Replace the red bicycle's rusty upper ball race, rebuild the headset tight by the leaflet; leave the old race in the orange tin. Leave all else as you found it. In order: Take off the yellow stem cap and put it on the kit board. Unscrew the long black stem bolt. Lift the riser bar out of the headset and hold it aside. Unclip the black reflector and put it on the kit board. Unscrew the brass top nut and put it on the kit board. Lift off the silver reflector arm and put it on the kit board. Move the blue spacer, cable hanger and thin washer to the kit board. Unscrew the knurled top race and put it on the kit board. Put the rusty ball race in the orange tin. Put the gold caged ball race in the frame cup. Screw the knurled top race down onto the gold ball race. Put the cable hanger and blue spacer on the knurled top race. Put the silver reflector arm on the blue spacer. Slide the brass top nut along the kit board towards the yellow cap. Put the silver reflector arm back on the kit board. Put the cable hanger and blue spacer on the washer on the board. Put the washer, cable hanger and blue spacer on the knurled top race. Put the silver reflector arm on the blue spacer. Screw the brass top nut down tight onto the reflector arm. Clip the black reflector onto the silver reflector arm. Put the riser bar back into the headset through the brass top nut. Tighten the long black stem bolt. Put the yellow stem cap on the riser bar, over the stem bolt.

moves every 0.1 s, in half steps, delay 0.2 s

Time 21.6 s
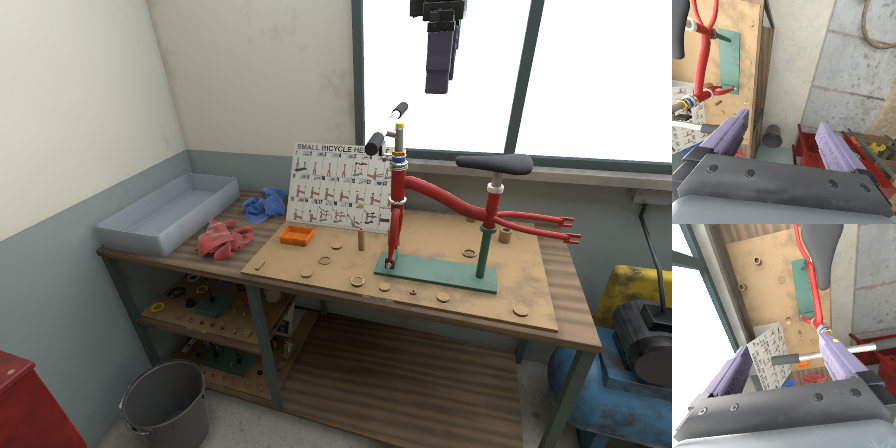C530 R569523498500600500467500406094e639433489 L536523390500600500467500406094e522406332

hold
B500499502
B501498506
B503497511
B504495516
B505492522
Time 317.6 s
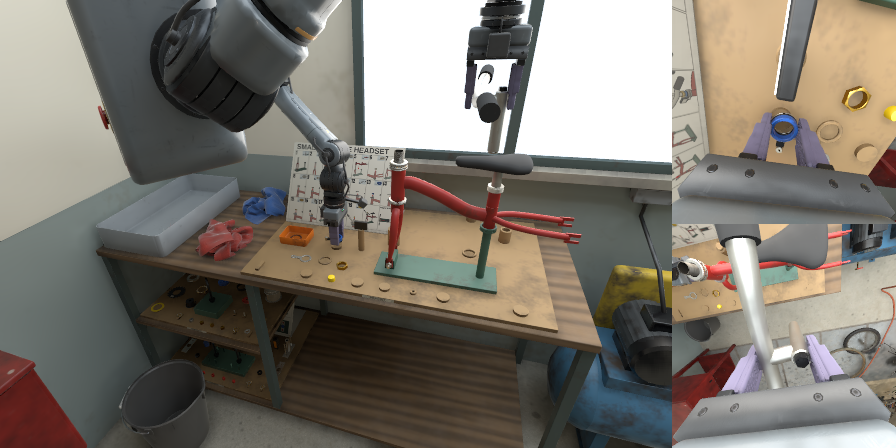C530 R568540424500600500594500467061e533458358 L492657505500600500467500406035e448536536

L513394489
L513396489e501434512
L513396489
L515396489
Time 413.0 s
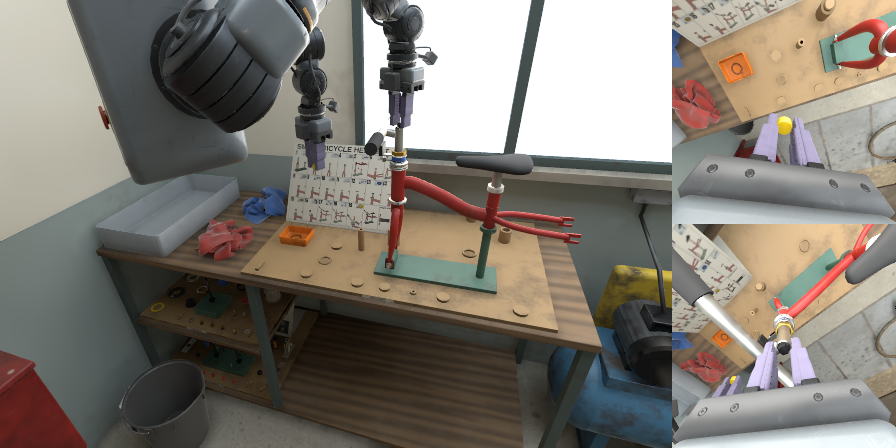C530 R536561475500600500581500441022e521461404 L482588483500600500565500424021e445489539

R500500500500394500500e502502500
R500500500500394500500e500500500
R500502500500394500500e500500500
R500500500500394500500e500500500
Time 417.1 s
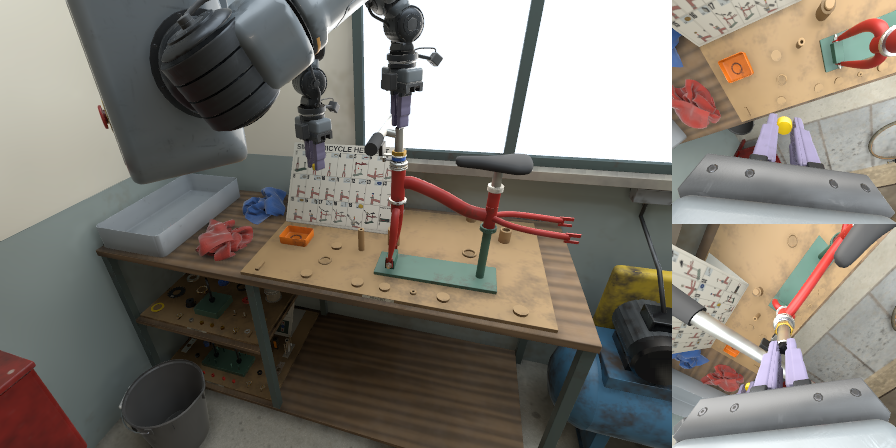C530 R536561475500600500533500405011e531473403 L482588483500600500565500424021e445489539

R502500500500602500500e500498500
R502500500500602500500e498498500
R502500500500604500500e500502500
R502500500500604500500e500500500
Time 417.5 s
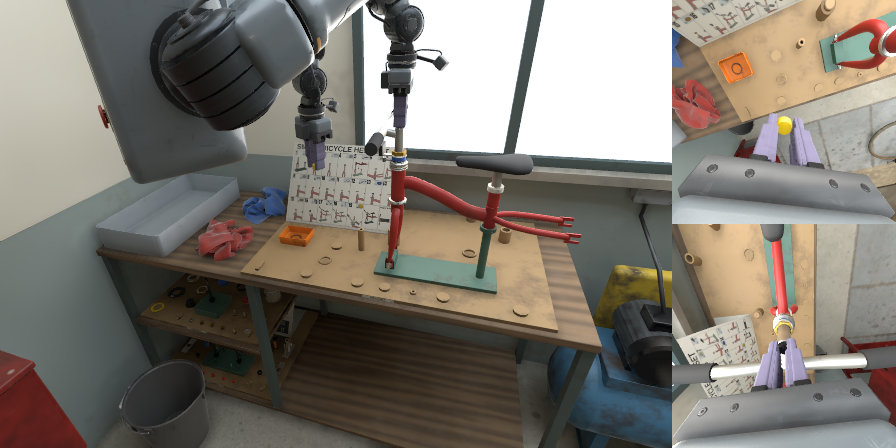C530 R536561475500600500456500410011e531473403 L482588483500600500565500424021e445489539

R502500500500604500500e498498502
R502500500500602500500e500502502
R502500500500602500500e498498502
R502500500500596500511
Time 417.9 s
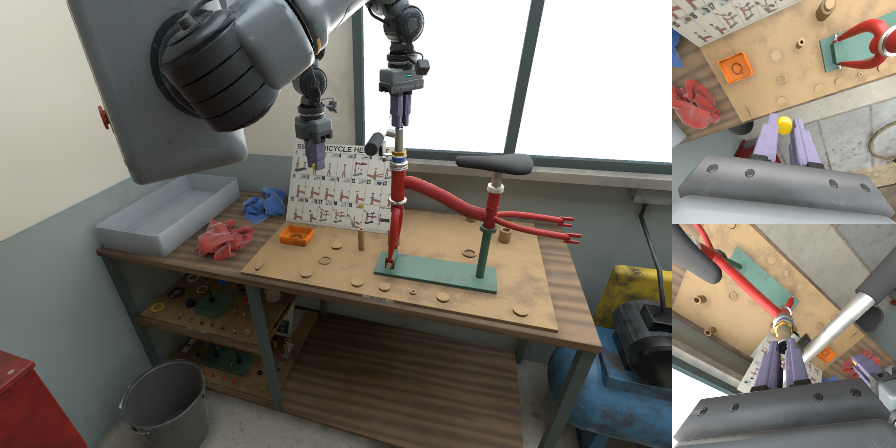C530 R536561475500600500406500467011e531473402 L482588483500600500565500424021e445489539

R500500500500560500500
hold
R500500500500502500500e496494502
hold
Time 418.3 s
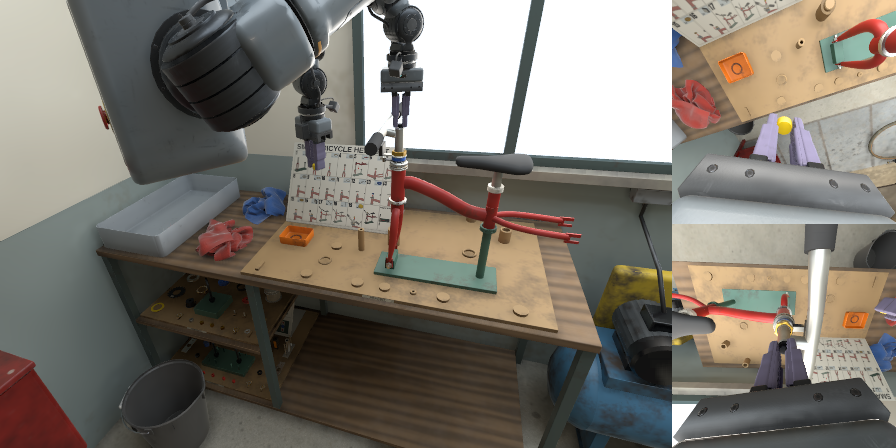C530 R536561475500600500401500513017e532474402 L482588483500600500565500424021e445489539

hold
R500502500500492500500
R500500500500456500500
R500500500500416500500
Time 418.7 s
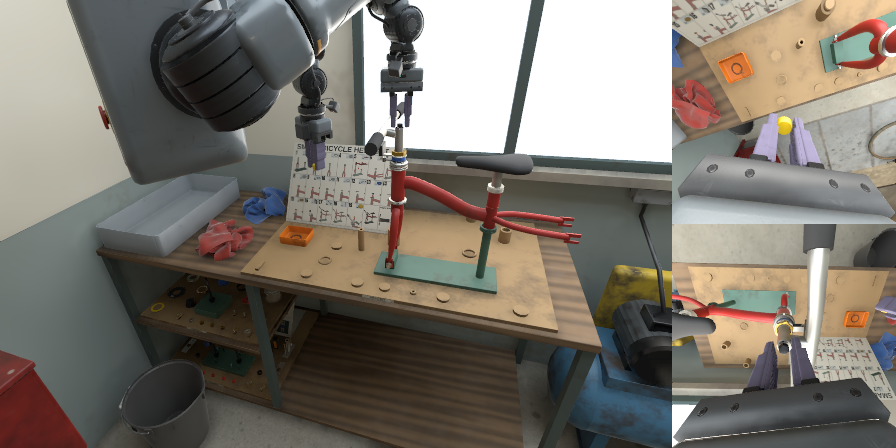C530 R536561475500600500401500511022e532473403 L482588483500600500565500424021e445489539

R500500500500398500500e482472503
R500500500500394500500
R500498500500394500500
R500500500500394500500
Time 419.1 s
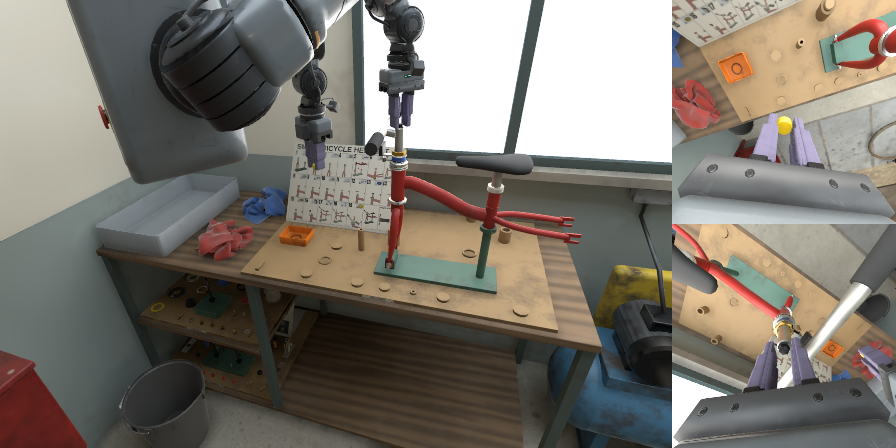C530 R536561475500600500418500443022e528468403 L482588483500600500565500424021e445489539

R500500500500394498500e476472503
R500500500500394498500
R500498500500396500500
R500498500500394500500
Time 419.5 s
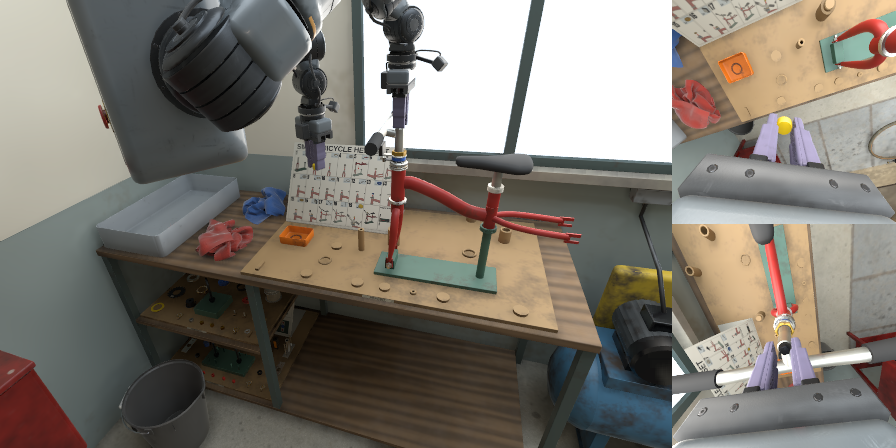C530 R536561475500600500484500401022e523463404 L482588483500600500565500424021e445489539

R500500500500394500500e494494500
R500500500500394500500
R500500500500394500500e500500498
R500500500500394500500e504502498
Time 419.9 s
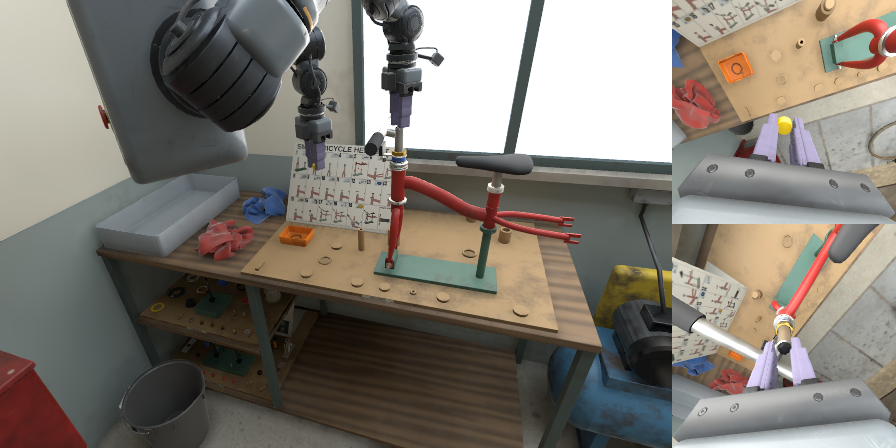C530 R536561475500600500560500420022e521460405 L482588483500600500565500424021e445489539

R500500500500396500500e502500498
R500500500500394500500e498498500
R500500500500394500500e500500500
R500500500500394500500e500500500
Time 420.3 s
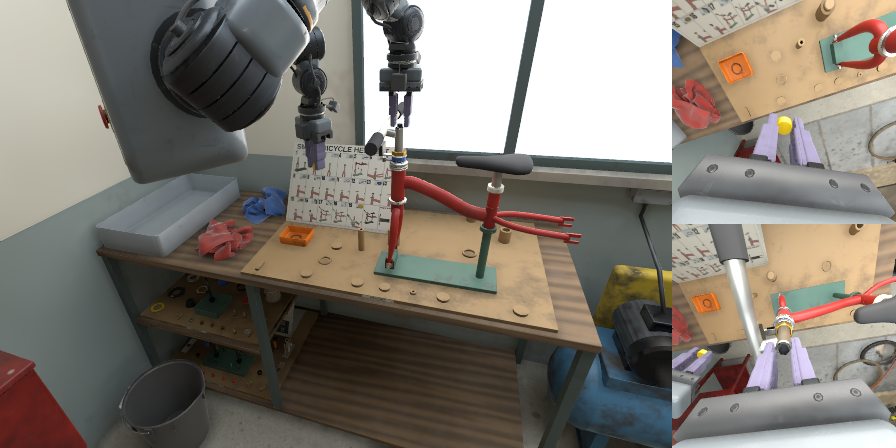C530 R536561475500600500599500488022e521460404 L482588483500600500565500424021e445489539

R500500500500394500500e500500500
R500500498500394500500e498500500
R500500500500394500500e500500500
R500500500500394500500e502500500
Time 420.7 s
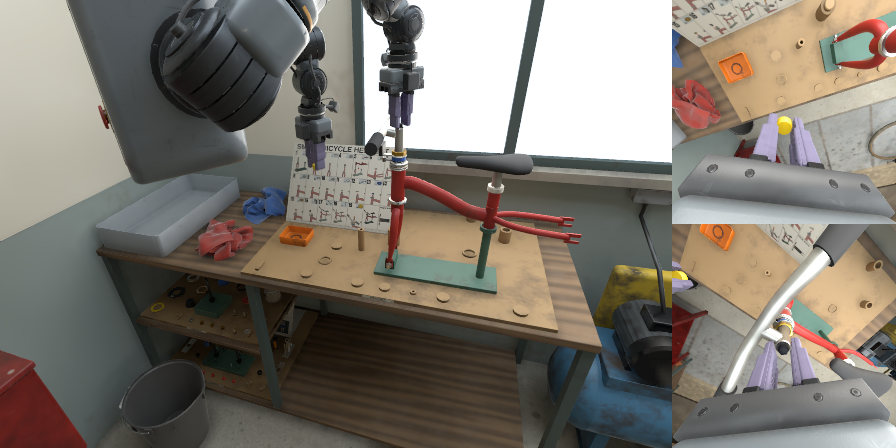C530 R536561475500600500578500563022e521460404 L482588483500600500565500424021e445489539

R500498500500394500500e496496502
R500500500500394500500
R500500500500394500500
R500500500500400498500
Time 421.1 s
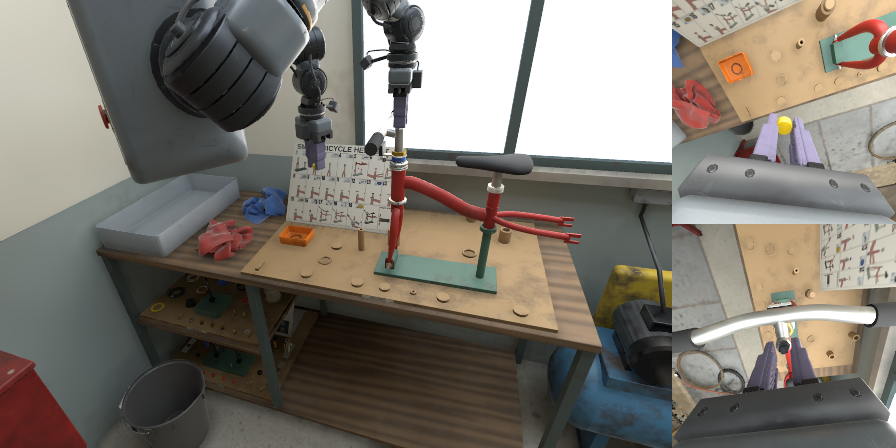C530 R536561475500600500508500600022e519459405 L482588483500600500565500424021e445489539

R500500500500440500500
R500500500500480500500
hold
R500498500500500500478
